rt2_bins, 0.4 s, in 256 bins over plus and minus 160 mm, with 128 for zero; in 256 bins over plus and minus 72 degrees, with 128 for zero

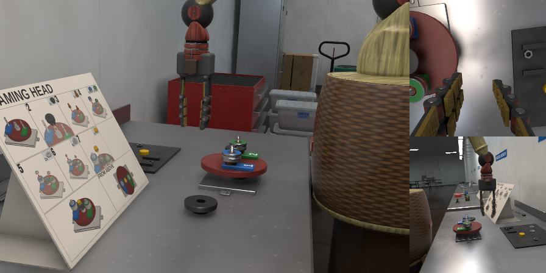R 518 15 141, -1 -1 -100, 100 -9 -1, 44. Camera 264 1150 373, 19 -95 -23, -98 -20 5

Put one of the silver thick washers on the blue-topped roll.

0 200 133 109 128 128 126 170
